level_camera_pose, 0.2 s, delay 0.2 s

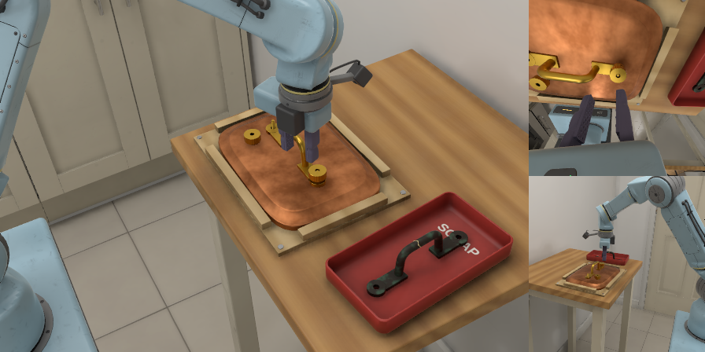R 9 621 735, 0 100 -1, 74 -1 -67, 33. Camera 709, -6 67 74, 100 8 0
R502655434500600499574499433033

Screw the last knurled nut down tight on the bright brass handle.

R496653439500600499598500517033
